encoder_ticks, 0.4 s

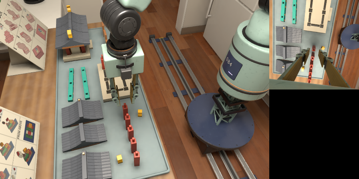R joints -14 39 108 0 33 105, 746 176 151, 0 0 -100, -100 1 0, 44. Torso joints 151. Camera 820 652 771, -15 -63 -76, -97 23 0
1890,2488,3277,2046,2425,3238,44,151

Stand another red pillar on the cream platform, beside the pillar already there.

1891,2526,3284,2046,2382,3228,44,151
